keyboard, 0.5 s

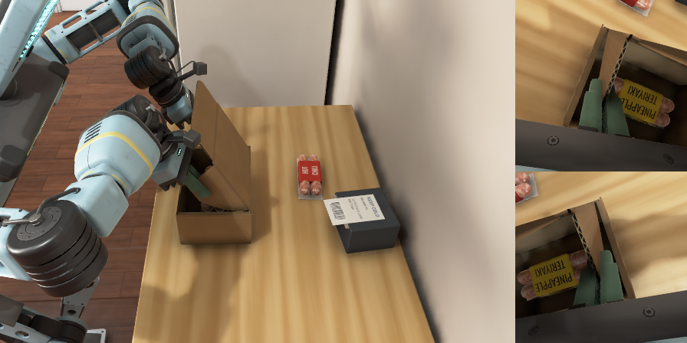R -107 676 711, 54 84 1, -10 7 -99, 2. L -113 672 896, 54 84 3, 19 -8 -98, 2. Base. Camera 1623, 0 66 75, 100 0 0

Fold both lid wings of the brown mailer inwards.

R> a6 f8 l5 x2 L> a6 f9 l5 x2
